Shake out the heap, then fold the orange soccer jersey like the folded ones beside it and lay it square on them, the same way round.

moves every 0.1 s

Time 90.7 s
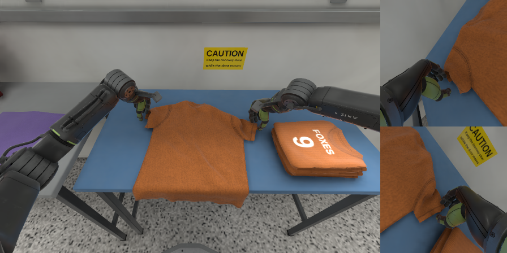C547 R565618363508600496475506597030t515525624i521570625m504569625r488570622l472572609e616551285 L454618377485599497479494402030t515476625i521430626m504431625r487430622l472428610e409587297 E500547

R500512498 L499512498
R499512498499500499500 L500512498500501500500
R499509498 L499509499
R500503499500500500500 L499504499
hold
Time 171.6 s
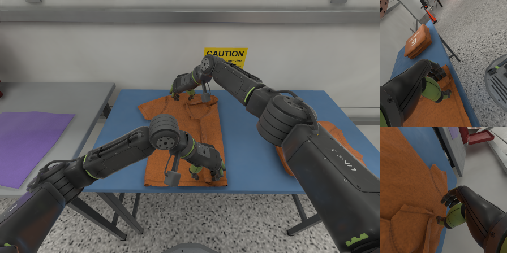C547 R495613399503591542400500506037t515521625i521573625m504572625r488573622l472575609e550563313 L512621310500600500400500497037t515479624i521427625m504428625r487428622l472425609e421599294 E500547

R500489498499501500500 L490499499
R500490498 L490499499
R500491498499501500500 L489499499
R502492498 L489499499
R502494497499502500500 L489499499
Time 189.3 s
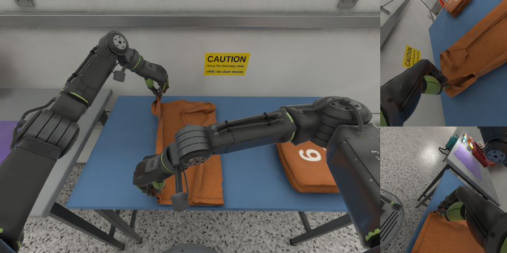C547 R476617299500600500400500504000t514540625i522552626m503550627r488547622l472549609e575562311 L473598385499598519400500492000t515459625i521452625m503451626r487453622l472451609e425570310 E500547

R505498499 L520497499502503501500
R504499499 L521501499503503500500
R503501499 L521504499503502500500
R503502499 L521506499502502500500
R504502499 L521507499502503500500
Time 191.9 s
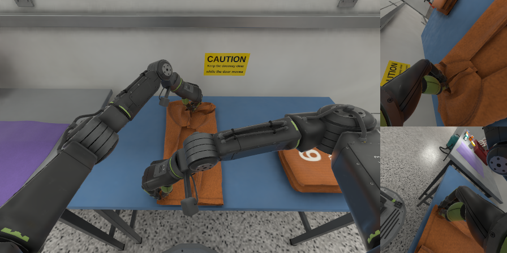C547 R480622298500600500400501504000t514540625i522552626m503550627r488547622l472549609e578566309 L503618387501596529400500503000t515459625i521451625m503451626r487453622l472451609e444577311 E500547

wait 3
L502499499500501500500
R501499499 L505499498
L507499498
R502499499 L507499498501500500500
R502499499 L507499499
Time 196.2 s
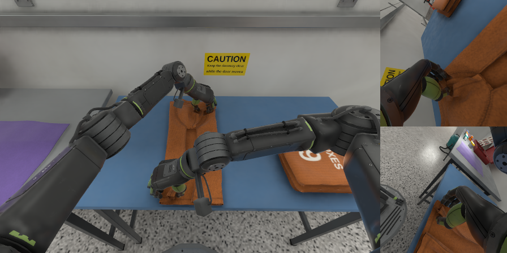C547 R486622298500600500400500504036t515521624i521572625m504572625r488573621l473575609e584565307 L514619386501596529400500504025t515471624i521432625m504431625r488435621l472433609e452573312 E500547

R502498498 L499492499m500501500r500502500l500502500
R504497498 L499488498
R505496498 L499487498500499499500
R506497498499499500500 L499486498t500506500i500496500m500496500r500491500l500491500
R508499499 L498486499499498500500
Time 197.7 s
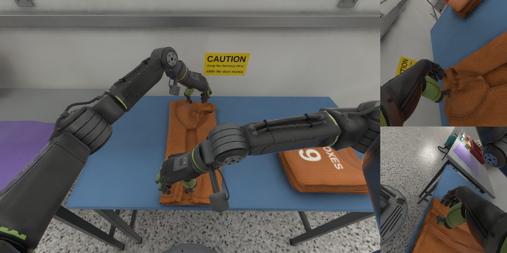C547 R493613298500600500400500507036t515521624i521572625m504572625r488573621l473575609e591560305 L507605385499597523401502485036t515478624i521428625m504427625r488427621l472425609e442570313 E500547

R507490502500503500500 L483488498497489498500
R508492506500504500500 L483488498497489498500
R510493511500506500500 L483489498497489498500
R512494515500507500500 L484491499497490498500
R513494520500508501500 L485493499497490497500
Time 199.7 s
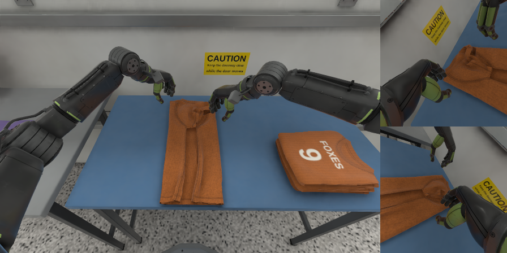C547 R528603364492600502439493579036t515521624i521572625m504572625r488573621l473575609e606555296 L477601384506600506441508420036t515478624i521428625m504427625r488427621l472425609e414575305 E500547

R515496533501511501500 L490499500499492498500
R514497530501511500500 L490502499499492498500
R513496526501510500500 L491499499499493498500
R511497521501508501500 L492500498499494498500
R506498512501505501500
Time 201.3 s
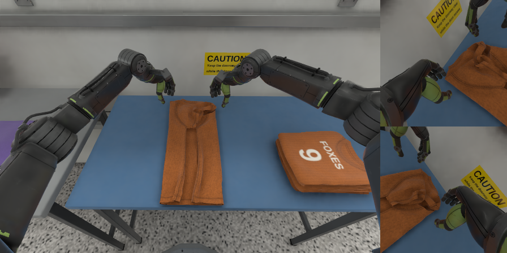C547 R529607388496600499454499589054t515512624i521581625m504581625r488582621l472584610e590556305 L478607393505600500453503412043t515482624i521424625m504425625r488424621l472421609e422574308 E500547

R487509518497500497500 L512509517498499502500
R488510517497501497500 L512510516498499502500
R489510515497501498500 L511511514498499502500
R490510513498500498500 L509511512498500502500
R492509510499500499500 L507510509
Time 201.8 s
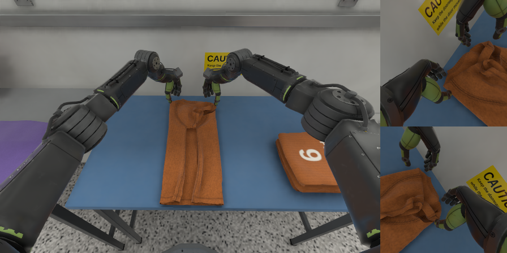C547 R524613396500600493455506589054t515512624i521581625m504581625r488582621l472584610e572559311 L484614401502600495454497411043t515482624i521424625m504425625r488424621l472421609e439569312 E500547

R494509507 L506509506500500501500
R497510503500500499500 L503510503
R498510501 L502509501
R498510500 L500510500
R499511500 L501510499
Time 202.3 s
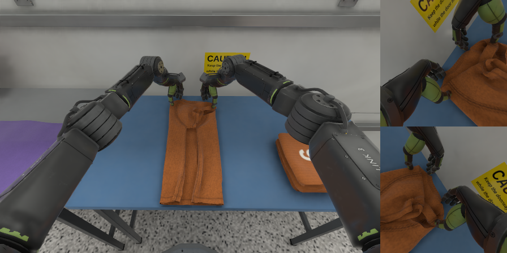C547 R522619399501600492455507589054t515512624i521581625m504581625r488582621l472584610e565562313 L485620403501600495454496411043t515482624i521424625m504425625r488424621l472421609e448567313 E500547

R499510500 L501509498
R499508500 L501507498
L500503498
hold
R500499498
hold
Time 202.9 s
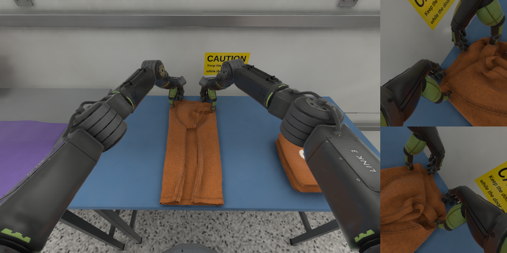C547 R522622399501600492455507589054t515512624i521581625m504581625r488582621l472584610e563564313 L486622404501600495454497411043t515482624i521424625m504425625r488424621l472421609e451568313 E500547

hold
hold
hold
R500498497
hold
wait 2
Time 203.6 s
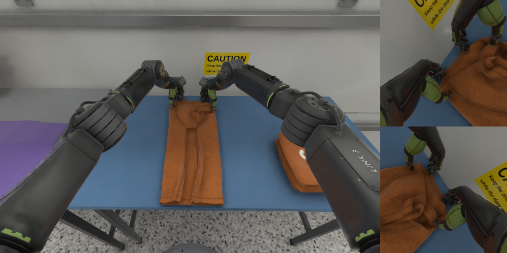C547 R522622399501600492455507589054t515512624i521581625m504581625r488582621l472584610e563564312 L486622404501600495454497411043t515482624i521424625m504425625r488424621l472421609e451568313 E500547

R500500498 L500500496
R500502498 L500502496
R500503498500501501500 L499503497
R500504499 L499504497
R500504499 L499505497
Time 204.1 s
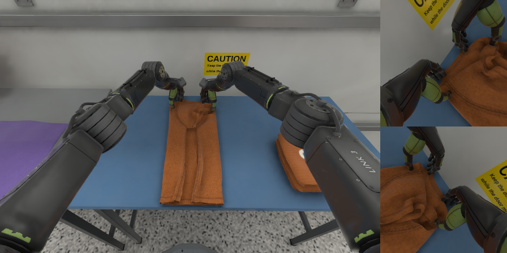C547 R522623399499600493456506589054t515512624i521581625m504581625r488582621l472584610e563565313 L486623404502600496454497411043t515482624i521425625m504425625r488424621l472421609e451568313 E500547

R500504498 L499504497499499500500t500500501
Lm500499501
Li500500501
hold
Rm500501500
hold
Rt500506500i500495500m500495500r500495500l500496500 Lt500494500i500506500m500505500r500504500l500505500
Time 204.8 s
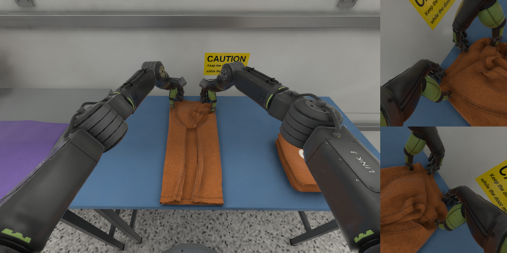C547 R522623400499600493456506589054t515512624i521581625m504581625r488582621l472584610e563565313 L486623404502600496455497411042t515482625i521425626m504424625r488424621l472422609e452568313 E500547

hold
R500503499t500505500r500495500 L499504497t500494500i500507500m500505500r500504500l500505500
Rt500505500i500495500m500495500r500495500l500496500 Lt500494500i500507500m500505500r500504500l500505500
Ri500495500m500495500r500495500 Lt501494500i500506500m500505500r500504500l500505500
Ri500495500m500495500l500496500 Lt500493500i500507500m500505500r500504500l500505500
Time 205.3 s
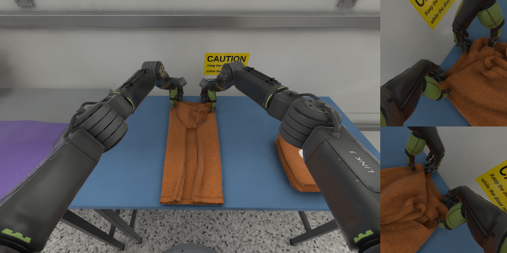C547 R522624400499600493456506589042t515516624i521574625m504573625r488573621l472577610e563565313 L486623404502600496455497411027t515475625i521434626m504433625r488431621l472430609e452568313 E500547

Rt500505500i500495500m500495500r500496500l500496500 Lt500493500i500507500m500505500r500504500l500505500
Ri500495500m500495500r500496500l500496500 L499503498t500493500i500507500m500505500r500504500l500505500
Rt500505500i500495500m500495500r500496500l500496500 Lt500492499i500507499m500505500r500504500l501505500
Rt501500500i500495500m500495500r500496500l500495500 Lt500492499i500508499m500506500r500504500l501505500
Ri500495500m500495500r500496500l500495500 Lt500492499i500507499m500506500r500504500l500505500
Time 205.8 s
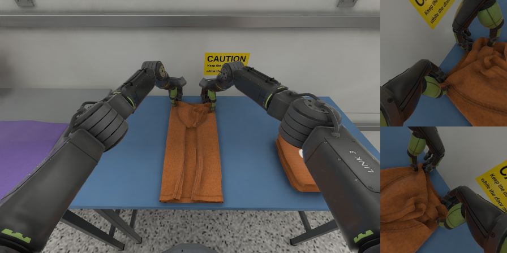C547 R522623400499600492456507589034t515518625i521569625m504566625r488568621l472571610e562565313 L486623404502600495455497411012t515468625i521443626m504440626r488437621l473437609e452568313 E500547

Ri500495500m500495500r500496500l500495500 Li500506500m500506500r500504500l500505500
Ri500494500m500495500r500496500l500494500 Lt500494500i500506500m500506500r500504500l500505500
R500502498i500494500m500495500r500496500l500494500 Lt500499499i500506499m500506499r500504500l500505500
Ri500494500m500495500r500496500l500494500 Li500507498m500507499r500504500l500505500
Ri500493500m500495500r500496500l500494500 Lm500507499r500504500l500505500
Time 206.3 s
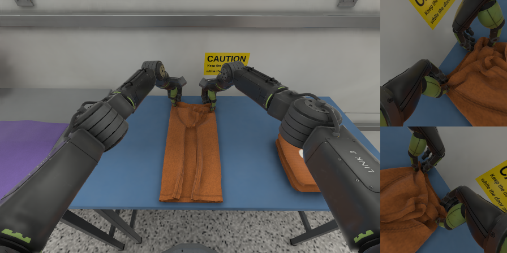C547 R522623399499600492456507589027t515517624i521561626m504558626r488561621l472562610e563565313 L486623404502600495455497411004t515467625i522450626m504448626r488443621l472446609e452568313 E500547

R500503498i500493499m500495500r500496500l500494500 Lr500504500l500505500
Ri500492499m500494500r500496500l501494500 Lt501489497i499505498m500502498r500509500l500505500
R501503498t500501500i499492499m500494500r500496500l501494500 L499504497t502473491i498512495m501505496
Rm500494500r500496500l500494500 Lt504461482i497519491m501509494
Ri499493499m500494499r500496500l500494499 Lt505459479i496521489
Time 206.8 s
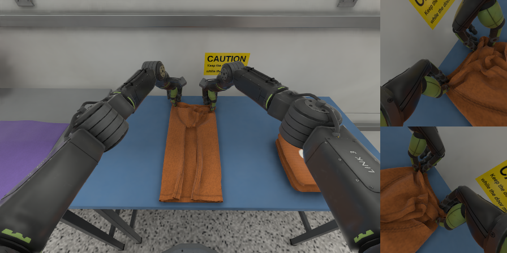C547 R522624399499600492456507589019t515518624i521553626m504550626r488555621l472552610e563565313 L486623404502600495455497411001t515466625i522451625m504449625r488452621l472451609e452568313 E500547

Ri500494499r500496500 Lt505459479i496522489m501512494
Rt501511499r500492500
Rt502527494i499488495m501494497l500499500
Rt504540487i498482491m501490494
Rt504540484i497480490m501489494 L499503498
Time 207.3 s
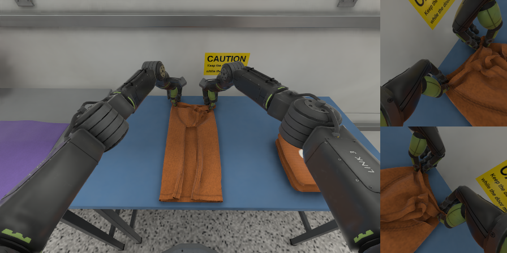C547 R522624399500600492456507589002t515529623i521547624m505546625r488547621l472549609e563565313 L486623404502600496455497411001t515465625i521450625m508449626r488453621l472451609e452568313 E500547

hold
R500503499t504536484i497479489
Rt505537484
Rt505538483
L499504498
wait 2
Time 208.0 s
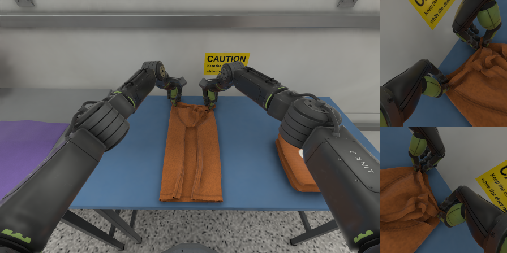C547 R522624399499600492456507589001t515531623i521547625m504547626r488547621l472549609e563565313 L486623404502600495455497411001t515465625i521450625m508448626r488453621l472451609e453567313 E500547

hold
hold
L499503498
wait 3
R501502499 L499504498
hold
R500503499
hold
L499503497
hold
hold
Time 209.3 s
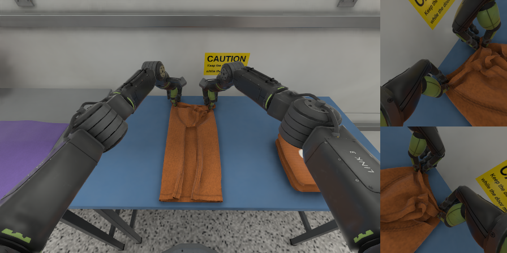C547 R522624399499600492456507589001t515531623i521547625m504547626r488547621l472549609e563565313 L486623404502600496455497411001t515465625i521450625m508448626r488453621l472451609e451568313 E500547

L499503498
hold
hold
hold
R501497494 L499498493
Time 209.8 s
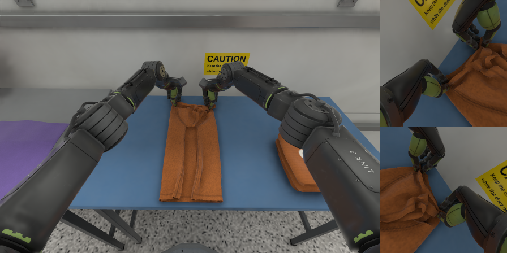C547 R522624399499600492456507589001t515531623i521547625m504547626r488547621l472549609e563565313 L486623404502600495455497411001t515465625i521450625m508448626r488453621l472451609e452568313 E500547

R501491488 L499492488
R500485484 L498486484
R500481482 L499481482499501500500
R501479481500499500500 L499480480
R501478480 L500479480499500501500
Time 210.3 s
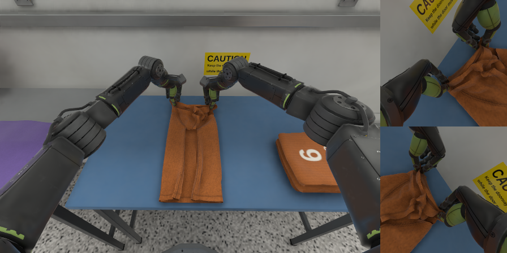C547 R522616391500600493455506589001t515531623i522548625m504547626r488547621l472549609e576561311 L486616396501600495454496411001t515465625i521450625m508448626r488453621l472451609e436573311 E500547

R501479480 L499480480499500501500
R500478480 L499480480
R500478479e515484496 L499479479
R500476479e514484495 L499477478e484495497
R500476478 L499475477
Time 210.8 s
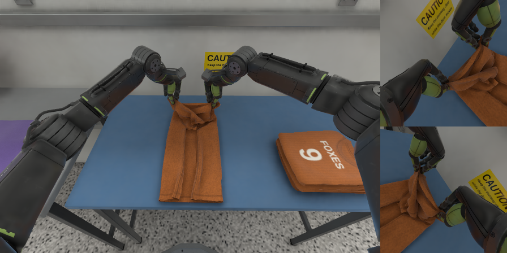C547 R522605381500600493455507589001t515531623i522548625m504547626r488547621l472549609e586554308 L486605385500600494454495411001t515465625i521450625m508449626r488453621l472451609e426573309 E500547

R500475478 L499474477
R500476477 L499476476
R499475476 L499474475
R499476476 L499475473
R499477475 L499476472
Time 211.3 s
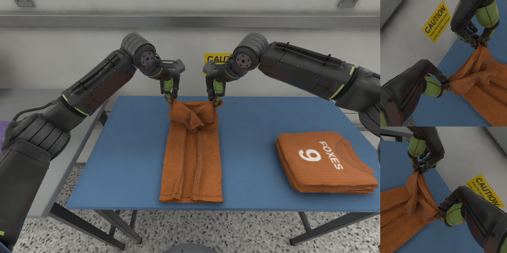C547 R521593369500600493455506589001t515531623i522548625m504547626r488547621l472549609e593548304 L485593372500600494454495411001t515465625i521450625m508449626r488453621l472451609e418571308 E500547

R499478474 L498477472
R499480474 L499479471
R499480474500500499500e507487494 L499480469
R500481473e508487493 L499481468e489493497
R500485472e508490493 L499484467
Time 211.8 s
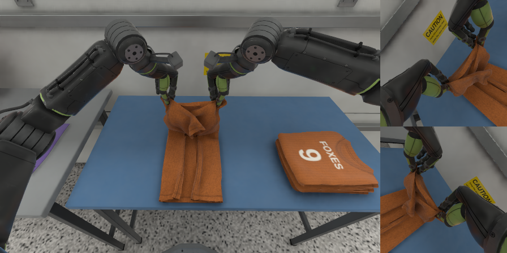C547 R521582355500600493455506589001t515531623i522548625m504547626r488547621l472549609e598542300 L484582356500600494454495411001t515465625i521450625m508449626r488453621l472451609e412568306 E500547

R499490472 L499489467
R499496472 L499496468
R499501471498499500500 L500502468498500500500
R499506471498500499500 L499505468497500501500
R499509472498500499500 L499508469496501502500
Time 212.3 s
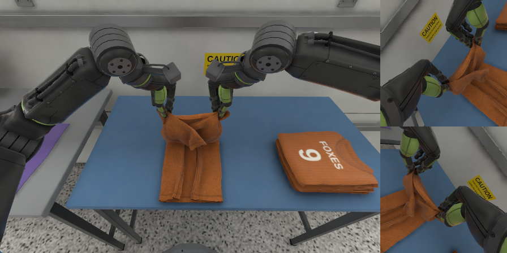C547 R520581340501600492455508589001t515531623i522548625m504547626r488547621l472549609e603541297 L484581339500600492454493411001t515465625i521450625m508449626r488453621l472451609e408569304 E500547

R499510473498500499500 L499510470
R499511474 L500511471498500501500
R499513475 L500512472
R500514477499500500500e504504497 L499514474
R500516478e504503497 L499517475
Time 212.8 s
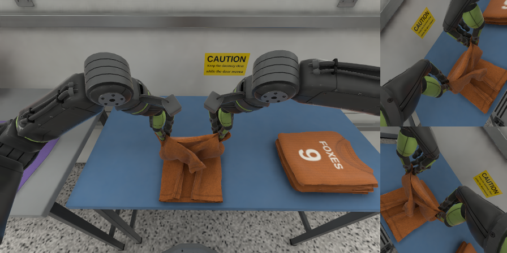C547 R520588327501599490455510589001t515531623i522548625m504547626r488547621l472549609e605543295 L484588324498599490454490412001t515465625i521450625m508449626r488453621l472451609e405573301 E500547

R499518478 L499519476
R499520479 L499520477
R499520481 L499520479
R500520483 L499520481
R500519485 L500519483
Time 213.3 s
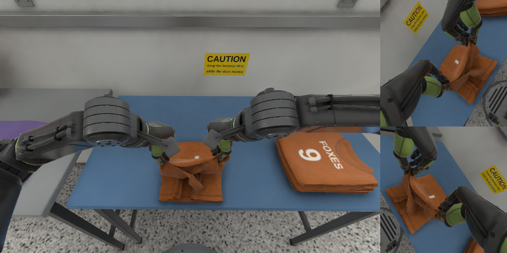C547 R519599316501599489455510589001t515531623i522548625m504547626r488547621l472549609e607547295 L483599312498599490454490412001t515465625i521450625m508449626r488453621l472451609e402580296 E500547

R500518486 L500518485
R500517488 L500516487
R500516489 L500516488
R500516490 L500516489
R500516490 L499516490
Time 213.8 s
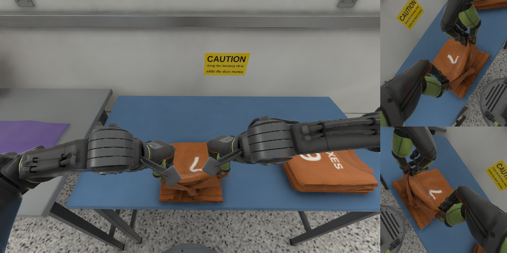C547 R519609310501599489455510589001t515531623i522548625m504547626r488547621l472549609e607554295 L483609306498599489454490412001t515465625i521450625m508449626r488453621l472451609e401586292 E500547

R500516491 L499516491
R500514492 L500515491
R500513492e499507500 L500514492
R500512493e499506500 L500512494
R500510494e499506500 L500510496499500500500
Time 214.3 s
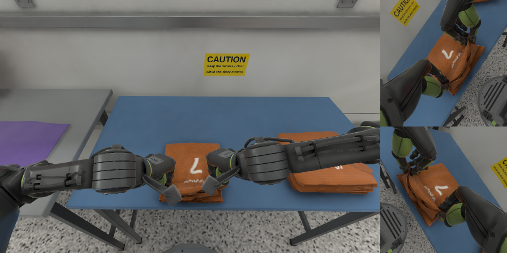C547 R519617306502599489455510589001t515531623i522548625m504547626r488547621l472549609e606559295 L483617302498599489454490412001t515465625i521450625m508449626r488453621l472451609e399591288 E500547

R500506496 L500506497
R500501498
L500500499
hold
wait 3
R501500500
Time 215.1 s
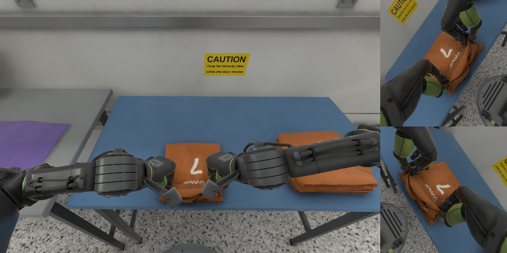C547 R519619305502599489455510589001t515531623i522548625m504547626r488547621l472549609e606560295 L483619301498599488454489412001t515465625i521450625m508449626r488453621l472451609e399591287 E500547

hold
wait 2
Rt504533485i497482491m501492494r500502501l500502501 Lt504464482i498519491m497510495r499498501l500498500
Rt502518494i499499498m500505499r499512501l498509501 Lt502482492i500503498m497499498r499491501l498490501
R501498499t500498500i500517501m499516500r499521501l499520501 L500499499t500504499i500486501m498485500r499481501l499477501
Rt499490501i500518500m499520501r500521500l500521500 L500499499500500501500t500513500i500481501m499481500r500480500l500477500
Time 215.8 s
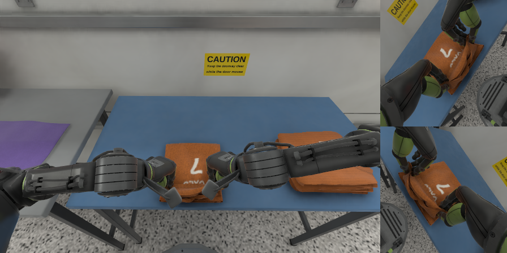C547 R520619306502599489455510589004t516535623i521554626m504554626r487557622l471557610e606560295 L483619301498599488454489412003t516463623i521446626m505444625r487444622l470441610e399591287 E500547

R501498498499500500500t499486502i499520499m500516499l501513499 L500498499t499517501i499481500m499482500l502486499
R500498498i499514499m500511499r501507499l501507499 Li499485498m499491500r501492499l502494499
R500497499t500496500i500506500m500505499l501504499 L499498500t500504500i500495499m500498500
R500497499500500499500l501503500 L499497500i500500499
Rt500501500i500498501 L499497499r500499500
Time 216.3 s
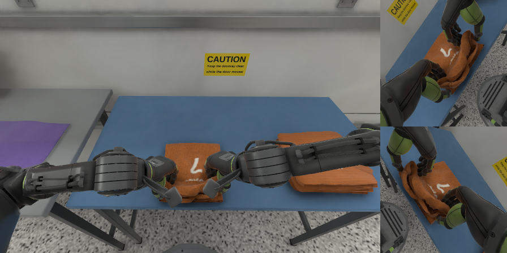C547 R520618305502599488456512589035t515522624i521573625m504572625r488572621l472574609e606559295 L483618301498599488454488412036t515478624i521428625m504428625r488429621l473426609e399591288 E500547

R500497499 L499496499i500501500
R501495499499499500500i500499500 L499494500499500501500
R501492499 L499492500499501501500
R501489501499499499500 L500490501499502501500
R501487502498498499500 L499488501499502501500
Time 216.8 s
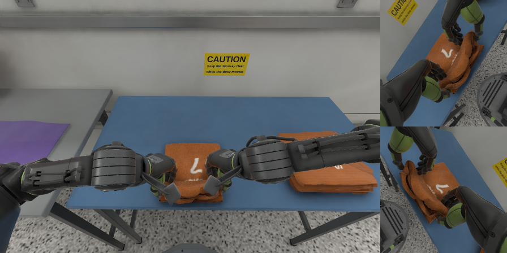C547 R520615305503599487455513588034t515522624i521571625m504572625r488572621l473574609e607557295 L482615302496599487453487413035t515478624i521428625m504429625r488428621l473426609e400589290 E500547

R501488502498498499500 L499488502499502501500
R500491502498498499500 L500490503498502501500
R499494503498498499500 L501493505498502501500
R499496504498498499500 L501496507498502501500e500493505
R499497506498498499500 L501498510497502501500
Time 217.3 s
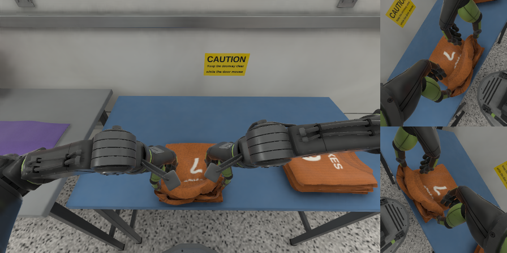C547 R521611307506598483451518586034t515522624i521571625m504572625r488572621l473574609e607554295 L483611304494599484450483415035t515478624i521428625m504429625r488428621l473426609e401586293 E500547

R498497508498498498500 L501498512497501501500
R498497509498498498500 L502497512498501501500
R498498508497498498500 L502497512498502502500
R498498506 L502498511498502502500
R499498505498499499500 L502499509498501501500
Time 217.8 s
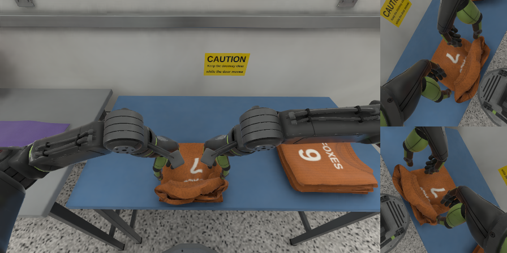C547 R520610311509597479449523583034t515522624i521571625m504572625r488572621l473574609e604552297 L483610311490597479448477418035t515478624i521428625m504429625r488428621l473426609e403583295 E500547

R499499503 L501499505
hold
R500499499
hold
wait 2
L500500500
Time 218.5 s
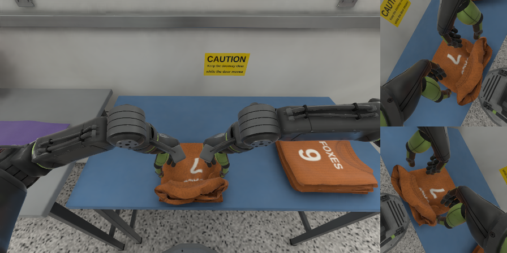C547 R520610312510597477449524582034t515522624i521571625m504572625r488572621l473574609e604552297 L484610312490597478448476418035t515478624i521428625m504429625r488428621l473426609e404583296 E500547

L500500501
hold
hold
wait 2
R500499500 L500499500 B499500500
R500499502 L500499501 B498500500
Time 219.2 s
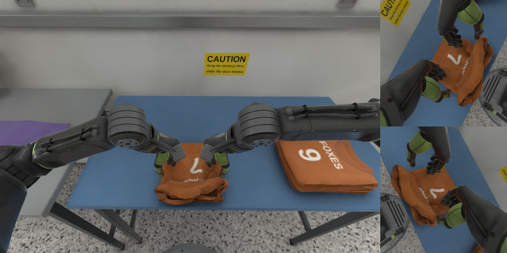C547 R520610313510597477449524582034t515522624i521571625m504572625r488572621l473574609e604552297 L484610313490597478448476418035t515478624i521428625m504429625r488428621l473426609e404583296 E500547

R500499502 L500499502 B497500500
R500499503 L500499503 B496500500
R500499504 L500499504 B495500500
R500499505 L500499505 B494500500
R499499505 L500499506 B494500500
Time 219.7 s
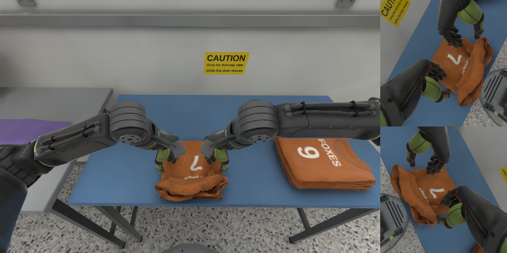C547 R520610315510597477449524582034t515522624i521571625m504572625r488572621l473574609e604552297 L484610315490597478448476418035t515478624i521428625m504429625r488428621l473426609e404583296 E500547

R499499506e499497501 L500499506 B493500500
R500499508e498496501 L500499508 B492500500
R500499508 L500499508 B491500500
R500499509 L500499509 B490500500
R500499510 L499499510 B489500500
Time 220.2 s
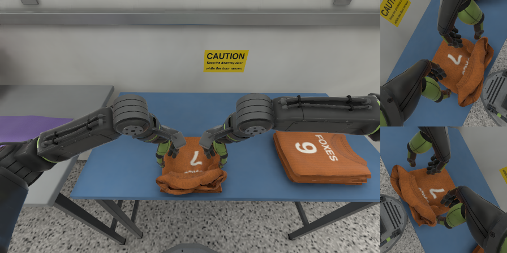C547 R520610319510597477449524582034t515522624i521571625m504572625r488572621l473574609e603551298 L484610320490597478448476418035t515478624i521428625m504429625r488428621l473426609e404582297 E500547

R500499511 L499499510 B488500500
R500499511 L500499511 B487500500
R500499512 L500499512 B487500500
R500499512 L500499513 B487500500
R500499513 L500499514 B486500500
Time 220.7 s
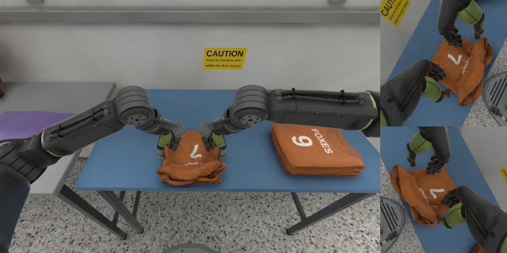C547 R520610327510597477449525582034t515522624i521571625m504572625r488572621l473574609e602551300 L484610328490597478448476418035t515478624i521428625m504429625r488428621l473426609e405582298 E500547

R500499514 L500499514 B485500500
R499499514 L500499513 B485500500
R499499514 L500499514 B484500500
R500499515 L500499516 B484500500
R500499516 L500499516 B484500500
